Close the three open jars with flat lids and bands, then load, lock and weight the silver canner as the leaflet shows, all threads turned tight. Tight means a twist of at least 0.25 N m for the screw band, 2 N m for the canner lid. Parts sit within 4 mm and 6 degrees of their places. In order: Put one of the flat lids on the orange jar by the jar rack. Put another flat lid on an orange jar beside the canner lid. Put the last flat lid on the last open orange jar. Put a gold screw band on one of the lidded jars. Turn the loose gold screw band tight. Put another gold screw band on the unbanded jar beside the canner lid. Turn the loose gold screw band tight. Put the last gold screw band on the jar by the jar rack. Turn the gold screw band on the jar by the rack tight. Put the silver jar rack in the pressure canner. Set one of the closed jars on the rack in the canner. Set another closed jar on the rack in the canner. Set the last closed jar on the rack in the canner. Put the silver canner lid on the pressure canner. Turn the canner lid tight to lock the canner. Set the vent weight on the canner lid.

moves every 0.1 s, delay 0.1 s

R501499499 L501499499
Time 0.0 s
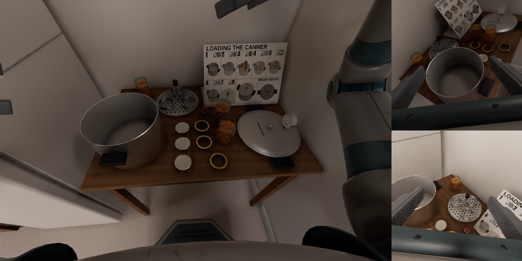C551 R518517354430548552562505579128e606557335 L407538309560553560566509426128e333574239 E497551

B496500502
B485501508
B470502515
B457503521
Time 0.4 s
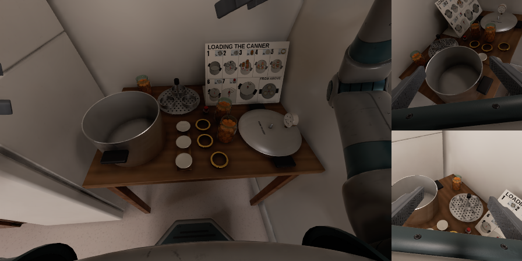C551 R518518354430549552562505579128e605557332 L407538309560553560566508426128e333574236 E497551

B447504526
B441504530
B438504531
B441503530
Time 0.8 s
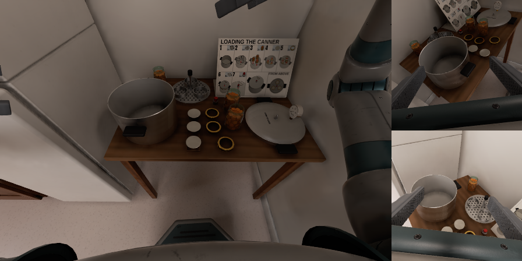C551 R518517354430549552562504579128e607557337 L408538309560552560566509426128e334574244 E497551

B448503527
B458502522
B470502515
B485501508
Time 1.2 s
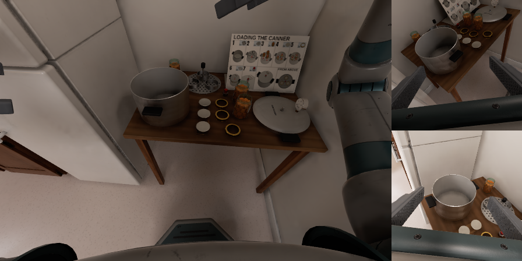C550 R518517355430548552562504578128e606557337 L408538310560552560566509426128e334574242 E497551

hold
hold
hold
hold
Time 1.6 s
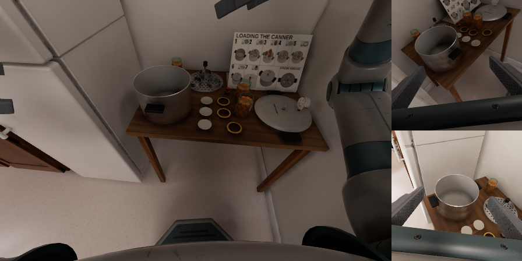C551 R518518355430549552562505578128e605557334 L407539310560553560566508426128e333574238 E497551

hold
hold
hold
hold
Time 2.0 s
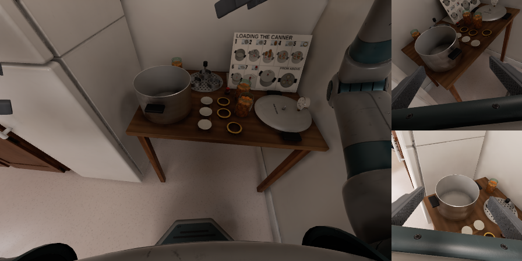C551 R518517354430549552562505579128e606557335 L407538310560552560566509426128e333574239 E497551

hold
hold
R493510487499492500460e510507494 L507500497495501491500
R484522473496483501460e511518492 L514500495489502480500
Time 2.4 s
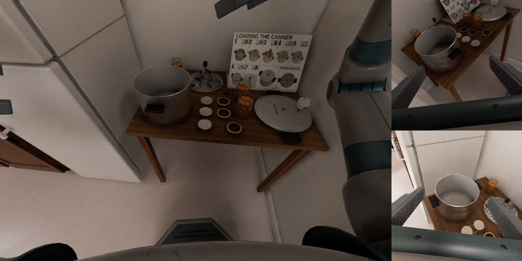C551 R518517354430549552561505579128e605557335 L407538309560552560566508426128e333574239 E497551

R473537454488474504460e502537494 L520500493480503466500
R466542440478469508484e486553499 L522498493475503456500
R467537432465472512500 L518494494470504450500
R473525431453478514500 L513491495468504449500
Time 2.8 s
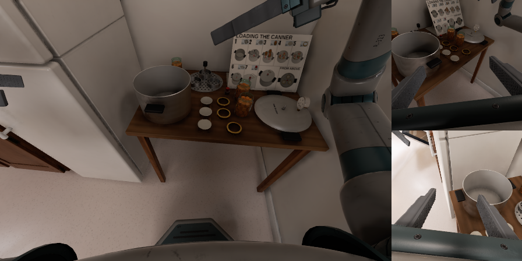C551 R509529339416550522536521591082e606566333 L414538308580536548559466427128e336584240 E497551

R482510433445483513500 L505487497467505449500
R490498437441485512500 L499485499468505449500
R497487444440485510500 L490484503468506448500
R502478452440484509500e481548488 L481485506469506448500
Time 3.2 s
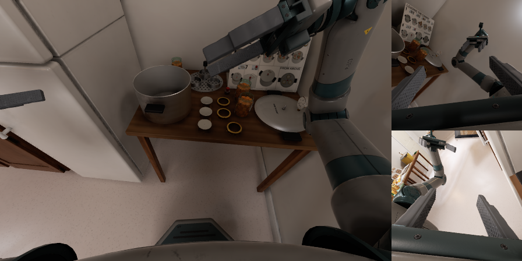C551 R502533317410536477513575565082e601583331 L415534307593498536518417448128e345604239 E497551

R508469461440483509500 L471488509470506447500
R513463470441482509500 L462491512472506447500
R518458481441481509500 L453498515473505446500
R522455492442480509500e482546478 L445504517475505445500
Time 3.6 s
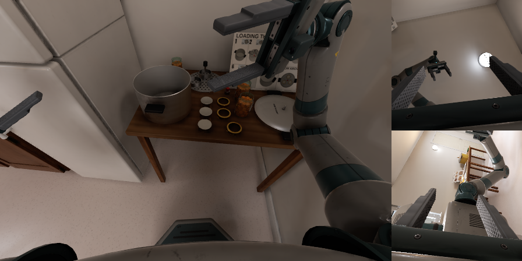C551 R505523305415499447497600503082e596598327 L405531311581455537459411481128e359623232 E497551

R527454505442479510500e481546476 L437515518476503444500
R530455517443479511500e480545474 L430526518477502444500
R534458530443478512500e480545472 L426539517478500444500
R537463542444478513500e479543470 L424550514479498445500
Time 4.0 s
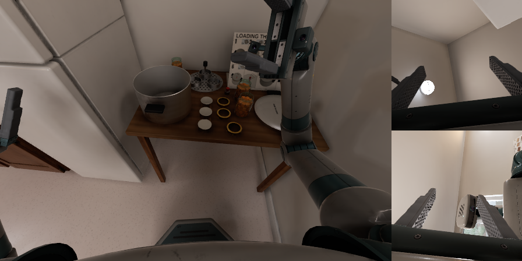C551 R513508307431453445495579439082e591613319 L383536317542426552412453504128e377638221 E497551

R539471555444478515500e477542468 L427561511481496448500
R540480566444479516500e477540467 L432568507483494451500
R539492577444480518500e475539465 L439575502484493454500
R539505585444481519500 L445580497484492457500
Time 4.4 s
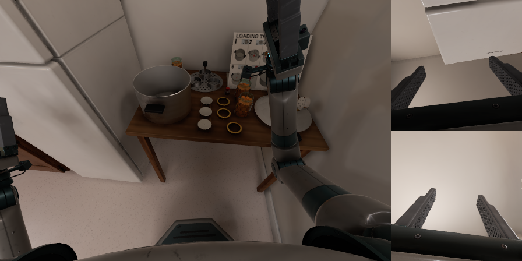C551 R526498326453416475507525403082e585626309 L358557321493428569401513504128e395646210 E497551

R535520588446483520500 L452584492484491460500
R532534587448486520500 L458587488485490462500
R527547584450489519500 L465589483485489463500
R523558579452491517500 L471590479485489465500
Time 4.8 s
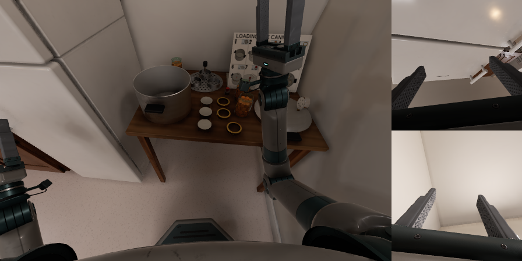C551 R537505355473407524527468409082e577637298 L342586319457454578418556489128e410648200 E497551

R519568571454493515500 L479591475484488466500
R514575564455493515500e476517474 L485591473485489466500e530498481
R505579557455487518500e476513479 L496590476490492458500
R494582549454480522500e478509485 L508589482497495449500
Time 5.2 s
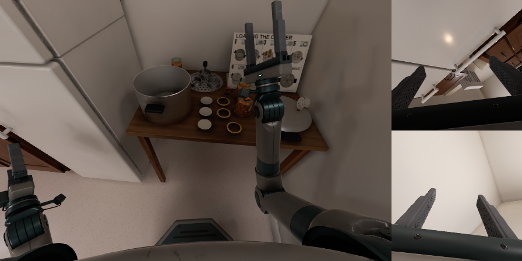C551 R542528380483428568544433440082e569645288 L334617311435489576449580468128e423649194 E497551

R480585538453476525500e479507488 L523588487502497442500
R471588525453475524500e484506491 L537585490503497440500
R463587502453476519500e491505490 L555575487500497441500
R460584480454477513500e500505490 L571563484497497441500
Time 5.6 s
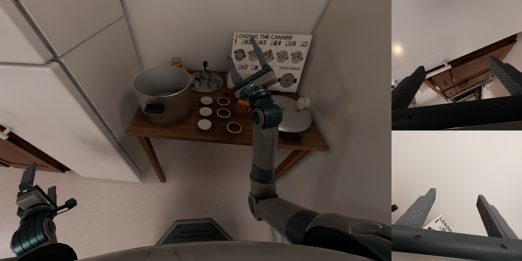C551 R536557392476467591572431495082e562648283 L342647306439531573511594469128e430648190 E497551

R457581463455478509500e506503492 L582554481494498442500
R457580456455478507500 L587549480493498442500
R456580454455478506500 L588547480493499443500
R458577454456478506500 L586543481493499444500
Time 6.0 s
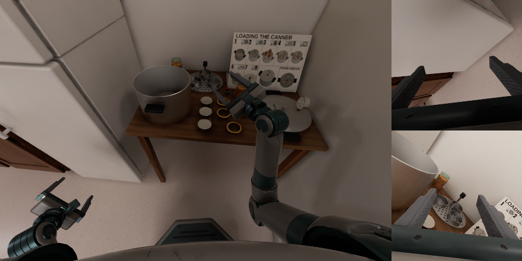C551 R521585382453511588575451546082e562649279 L369666301471566569568565466128e435648189 E497551

R463568457461480505500e507498502 L572535483494499453500
R469557462467482504500 L557526487495499463500
R473548467471485503500 L545520490496500470500
R477541471475487503500 L538516492497500475500
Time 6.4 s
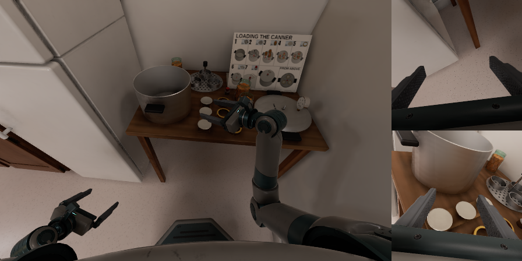C551 R509607368434541563563483576082e563650278 L393678295508576564592519465128e438648188 E497551

R484527480483491502500 L525511494498500483500
R492514489491495501500 L513505496499500491500
hold
hold
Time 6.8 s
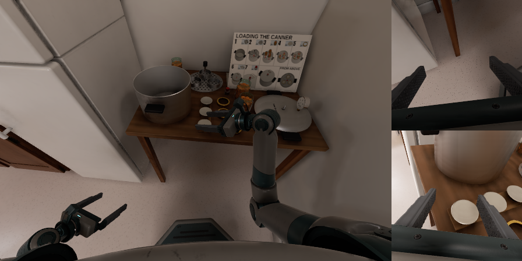C551 R504616361428550548555500583082e563650278 L401681294523574563594501465128e440648188 E497551

hold
hold
hold
R501498499
L500499499
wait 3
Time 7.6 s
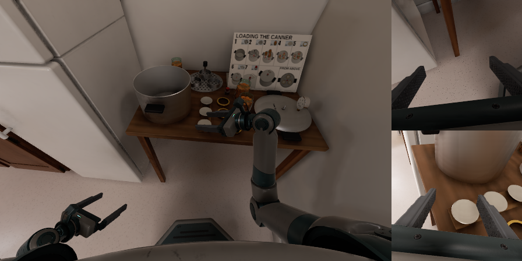C551 R504616361428550548555500584082e563650278 L401681293523574563594500465128e439648188 E497551

R500498499 L500498499
R500496499e501497500 L500495499e498496499
R500492499e501492500 L500491500e498492499
R501487499e501487499 L500487500e499487499
R501482499e500483499 L501483500e500482500
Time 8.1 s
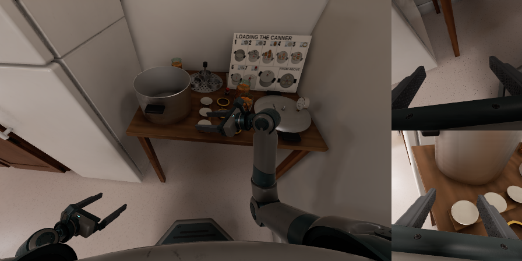C551 R504616361428550548555500584082e563650279 L401681293523574563594500465128e439648188 E497551

R501478499e500478499 L501478499e500478500
R500473499e500475501 L500474499e500475500
R500469499e500472503 L500469499e499474500
R500467499e499471505 L500467499e498474501
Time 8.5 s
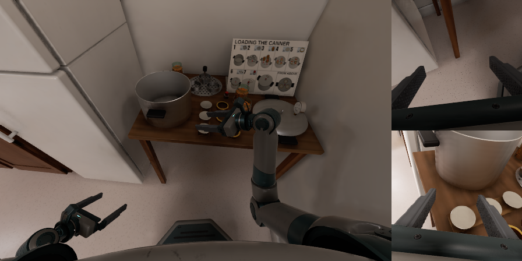C551 R504616361428550548555500584082e563651279 L401681293523574563594500465128e439648188 E497551

R500468499e499472504 L500468500e498474501
R500470500e499473502 L500471500e499474501
R500472500e500473500 L500473500e500473500
R500473499e500473499 L501473499e500473500
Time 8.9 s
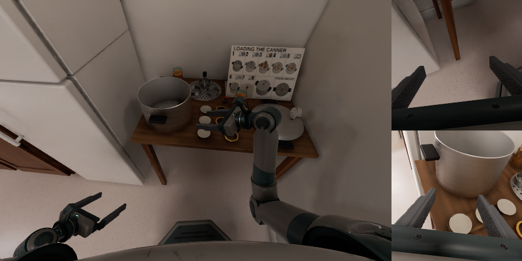C551 R504615361428550548555500584082e563650280 L401679294523575563594500465128e438649188 E497551

R501473499e500473500 L501473499e500473500
R501472499e500473500 L501472499e500474500
R501472499e500473500 L500473499e500474500
R500472499e500473500 L500472499e500474500
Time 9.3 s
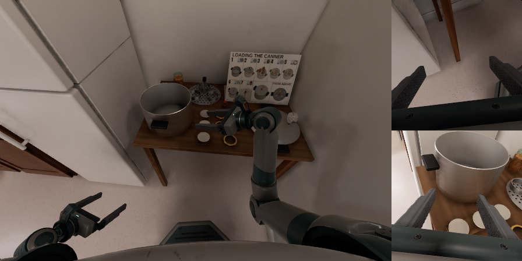C551 R504615361428550548555500584082e563650280 L401679293523575563594500465128e438648188 E497551

R500473499e500474500 L500473499e500474500
R500474499e500474500 L500473499e500474501
R500474499e500474499 L500474499e500474501
R500472499e500473500 L500473500e500474501
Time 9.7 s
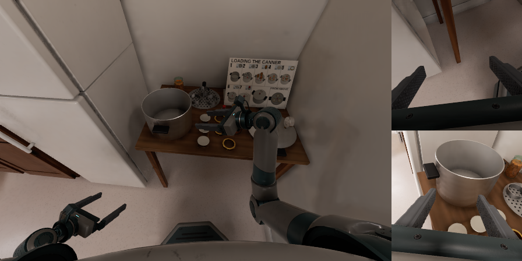C551 R504615361428550548555500584082e563650280 L401679293523575563594500465128e438648188 E497551

R501472499e500473500 L500473500e500473500
R501473499e500473499 L500473500e500473500
R501473499e500473499 L500472499e500473500
R500473499e500473499 L501473499e500473500
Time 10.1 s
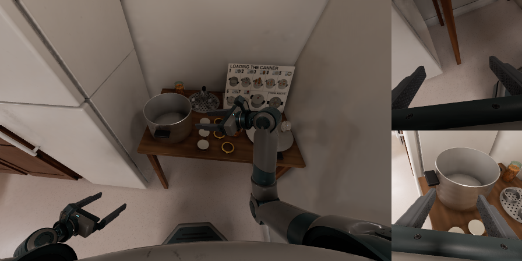C551 R504615361428550548555500584082e563650280 L401680294523574563594500465128e438649188 E497551

R500471499e500473501 L501472499e500473500
R500473499e500473500 L501473499e500473500
R500472499e500473500 L500472499e500474500
R501473499e500473500 L500472499e500474501
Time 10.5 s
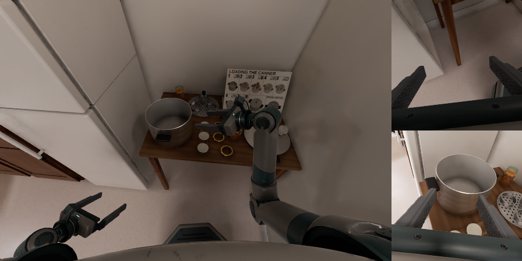C551 R504615361428550548555500584082e563650280 L401680293523575563594500465128e439648188 E497551

R501472499e500473500 L500472499e500474501
R501472499e500473500 L500473499e500474501
R500472499e500473500 L500472499e499473500
R500472499e500473500 L500472500e499473500
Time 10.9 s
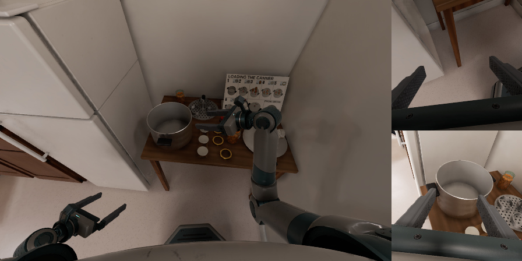C551 R504615361428550548555500584082e563650280 L401679293523575563594500465128e439649188 E497551

R500472499e500473500 L500472500e500473500
R500473499e500473500 L501473499e500473500
R500473499e500473500 L501473499e500474500
R501473499e500474499 L501474499e500474500
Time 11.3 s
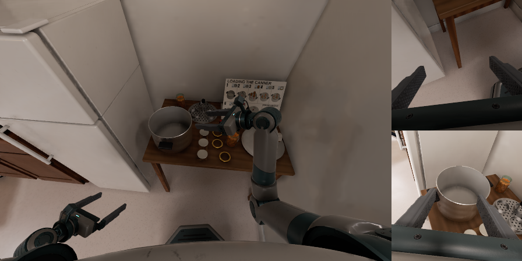C551 R504615361428550548555500584082e563650280 L401679293523574563594500465128e438648188 E497551

R501474499e500474498 L500475499e501474501
R501477499e501475495 L500478499e502473501
R500482499e501478494 L500481499e502477501
R500486499e501484496 L501486499e501483500
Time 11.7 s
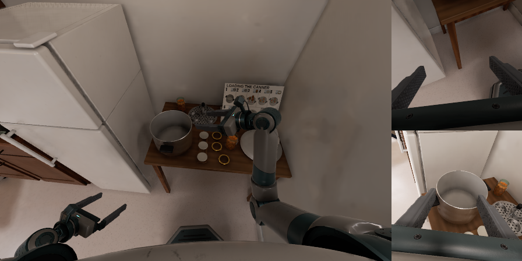C551 R504616361428550548555500584082e563650279 L401681293523575563594500465128e439649188 E497551

R500491499e500491499 L501490499e500491500
hold
L500497500
hold
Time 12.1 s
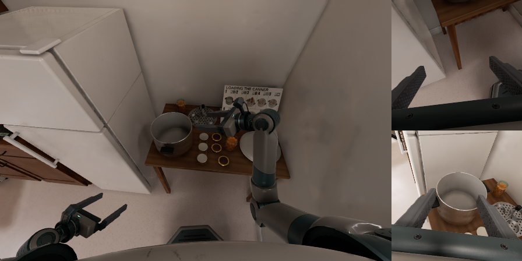C551 R504617361428550548555500584082e563650278 L401681293523575563594500465128e439647187 E497551

hold
R501498498
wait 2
B505501503
B514504507
B526508513
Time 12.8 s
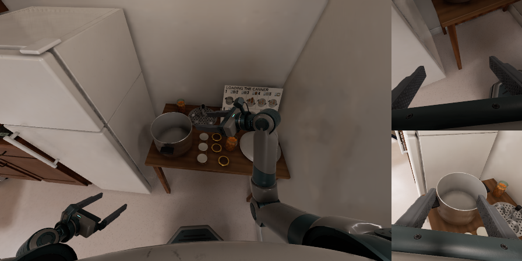C550 R504616361428550548555500584082e563650279 L401681294523574563594500465128e439647188 E497551

B537512519
B546514524
B553517527
B558519530
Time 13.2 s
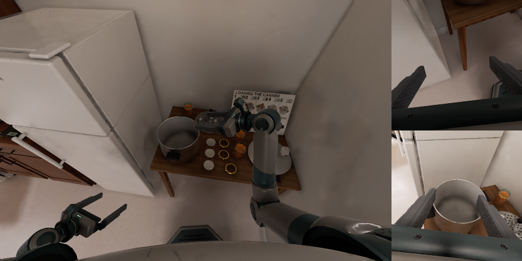C550 R504616362428550548555500583082e563650279 L401681294523574563594501465128e439647189 E497551

B561520531
B562519532
B561519532
B558519530
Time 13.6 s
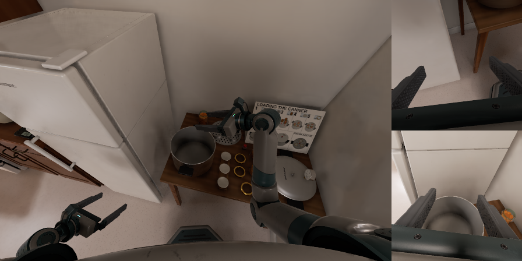C551 R504616361428550548555500584082e561650282 L401681294523575563594500465128e438647190 E497551

B552517527
L500499497 B545514523
B536511519
B526508514
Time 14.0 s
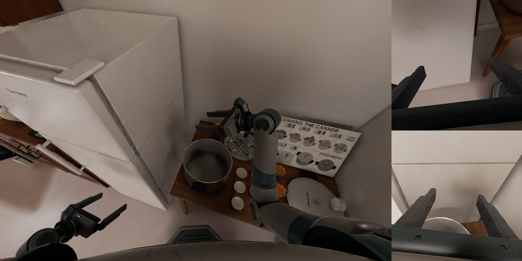C551 R504616360428550547555500584082e564649277 L401681293523575562594500465128e440647186 E497551

B514504508
hold
hold
hold
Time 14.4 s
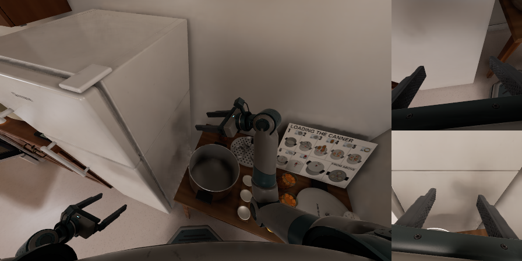C551 R504616360428550547555500584082e564650277 L401681292523575562594500465128e440647186 E497551

hold
hold
hold
hold
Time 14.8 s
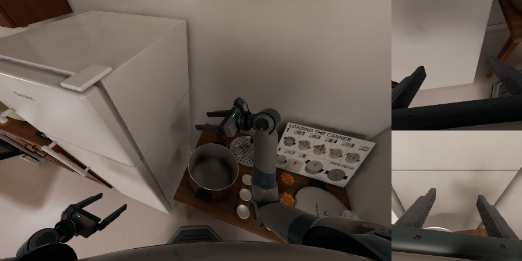C550 R504616361428550548555500584082e563650279 L401681294523574563594500465128e439647188 E497551

hold
hold
hold
hold
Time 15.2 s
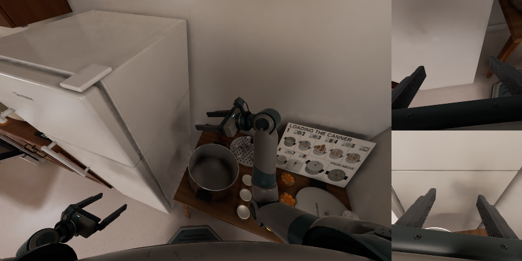C551 R504616361428550548555500584082e563650278 L401681293523574563594500465128e439647188 E497551

E499500
E484502
E456506
E421510
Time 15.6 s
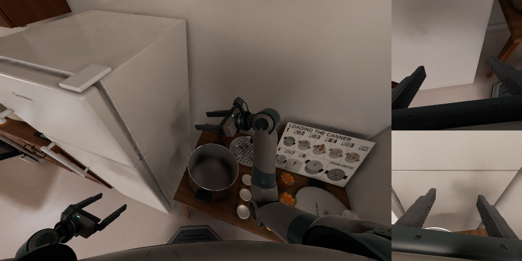C551 R503616361427550547554500584082e563650279 L400681292522575563594500466128e440647187 E496551

E393513
E379515
E385514
E409511
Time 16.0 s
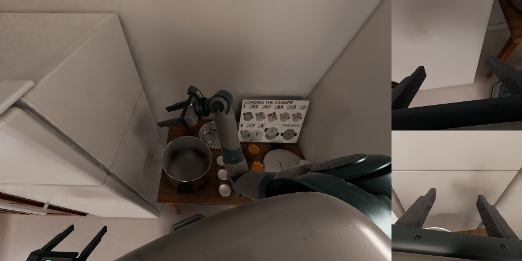C553 R453615354415550516518500598082e540649301 L384680252497574567600500504128e461646169 E474553

E444507
hold
hold
hold
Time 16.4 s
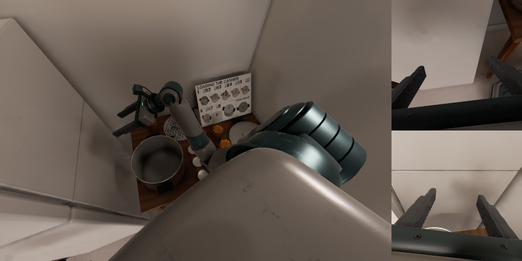C556 R418615336414550489487500599082e517648311 L384679217477574563594500535128e482646161 E456556

hold
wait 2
R513495503500501498500
R526491507500503496500
R545491513500505494500
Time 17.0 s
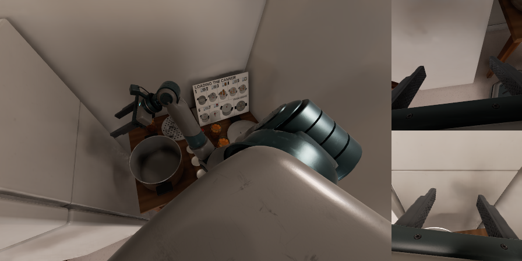C556 R417615335415551488486500599082e516648312 L384679216476574562593500536128e483646161 E456556

R559496517500506492500
R568505520499507491500
R571513521499508490500
R570523520499508490500
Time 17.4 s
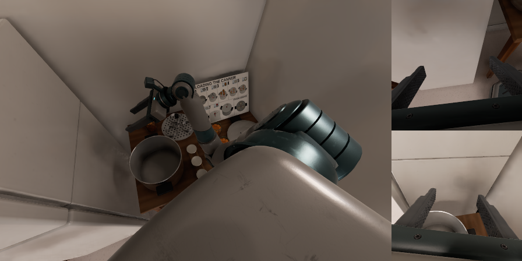C556 R437613341419558495494501600082e529647319 L384679216476574562593500536128e482646161 E456556

R567530520500507491500
R563539518500507491500
R560545517500506492500
R555550515500506492500
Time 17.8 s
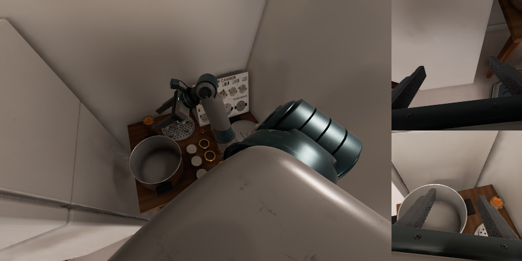C556 R457622347424565500502502600082e544648316 L384679216476574562593500536128e482646161 E456556

R551555514500506493500
R545559512500506494500
R540563511501505494500
R535565509501504495500
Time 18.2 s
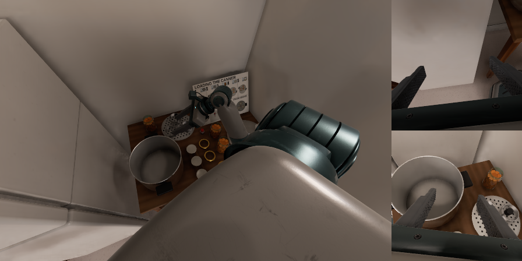C556 R474640353430571505509502600082e563649302 L384679216476574562593500536128e482646161 E456556

R531567508501504495500
R526569507501504496500
R522570506501504497500
R519570504500503497500
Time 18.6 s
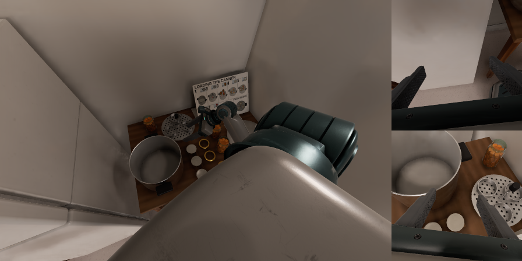C556 R485663356434574508513501599082e572649287 L384679216476574562593500536128e482646161 E456556

R516568503
R511557502500502498500
R507543501
R504525501501501499500
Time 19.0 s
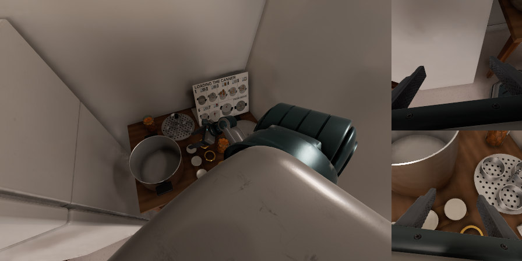C556 R490686358436576509516501599082e573649278 L384679216476574562593500536128e482646162 E456556

hold
R501503500
hold
hold
